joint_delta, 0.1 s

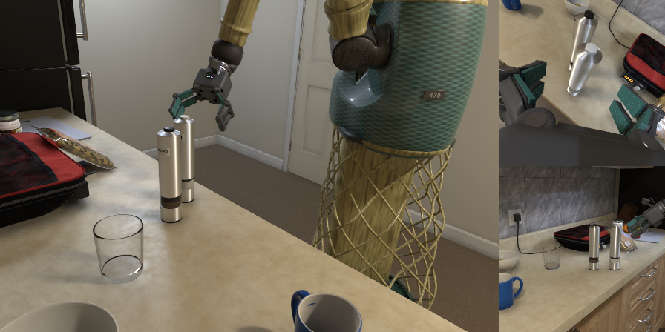R joints 152 19 -65 141 -58 59 22, 394 -652 182, 73 -26 -64, -33 -94 1, 112. Torso joints 720. Camera 1273 -526 434, -93 1 -38, -1 100 5

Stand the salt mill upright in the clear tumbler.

R479507540474532486505500
